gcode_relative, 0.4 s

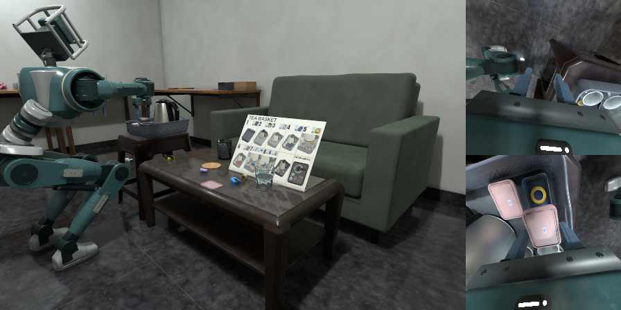R 524 36 620, 0 0 -100, -100 9 0, 62. L 359 242 637, 0 0 -100, 99 -15 0, 45. Base. Camera -555 -1354 817, 81 53 -26, 55 -84 -1

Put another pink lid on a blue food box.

T1 G91 G1 X-1.8 Y-9.8 Z-8.9 A0.0 B0.0 C0.0 S59.2
